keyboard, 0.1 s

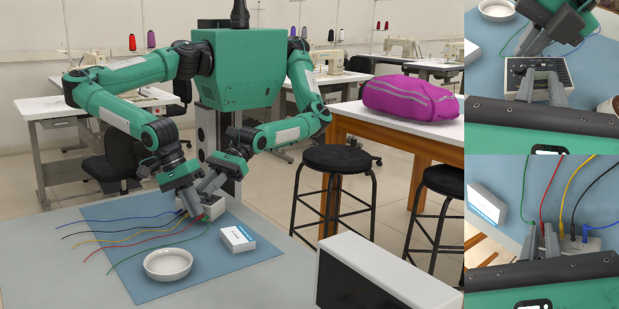R -90 464 942, 42 88 -23, -77 47 43, 11. L -71 440 1016, -60 45 -66, -74 0 67, 22. Camera 499, 0 32 95, 100 0 0

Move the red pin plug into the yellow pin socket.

R> d1 f3
